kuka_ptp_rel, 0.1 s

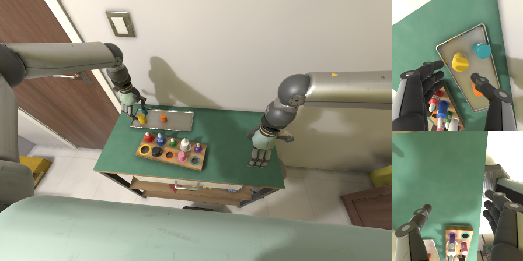R joints 104 45 -116 125 -72 0 -12, 415 -205 941, -2 0 -100, -100 0 2, 105, tips 0 -62 145, 23 60 147, 0 60 147, -23 60 147. L joints 100 40 -125 74 -64 15 -84, 611 356 904, 0 -1 -100, 87 -49 1, 53, tips 0 36 145, 23 -35 147, 0 -35 147, -23 -35 146. Torso joints 776. Base. Head 5 56. Camera 127 7 1490, 55 5 -83, 9 -100 0

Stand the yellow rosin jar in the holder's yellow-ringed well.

R: PTP_REL {A1 0.08, A2 0.02, A3 0.03, A4 0.06, A5 -0.04, A6 0.07, A7 0.04}
R: GRIP(105.6)
L: PTP_REL {A1 0.07, A2 0.06, A3 -0.03, A4 0.06, A5 0.11, A6 -0.16, A7 -0.11}
L: GRIP(56.7)
